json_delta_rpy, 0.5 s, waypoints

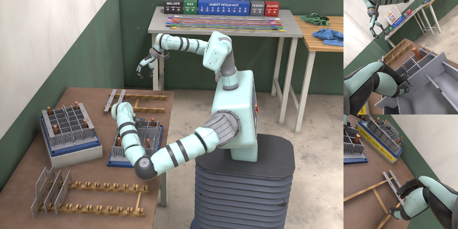R 520 -312 170, 0 0 -100, 92 40 0, 31, tips 13 17 104, 18 61 105, 3 61 105. L 486 48 78, -9 -13 -99, -19 98 -11, 0, tips 13 -33 105, 18 -44 106, 4 -46 105. Base. Camera 18 1536 1105, 17 -84 -52, -98 -20 0

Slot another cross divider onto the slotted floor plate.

{"right": {"position": {"x": -0.2, "y": 0.6, "z": 0.3}, "rotation": {"roll": -0.2, "pitch": 0.0, "yaw": 0.0}, "thumb": {"thumb_x": 0.1, "thumb_y": -0.3, "thumb_z": 0.0}, "index": {"index_x": 0.0, "index_y": 0.1, "index_z": 0.0}, "middle": {"middle_x": 0.0, "middle_y": -1.1, "middle_z": -1.0}}, "left": {"position": {"x": 0.2, "y": 0.0, "z": -17.2}, "thumb": {"thumb_x": 1.1, "thumb_y": -8.2, "thumb_z": -2.8}, "index": {"index_x": -0.4, "index_y": 6.5, "index_z": -2.8}, "middle": {"middle_x": 0.1, "middle_y": 1.7, "middle_z": -0.8}}, "base": {"forward": 0.0, "left": -0.7, "turn_left": 0.0}}
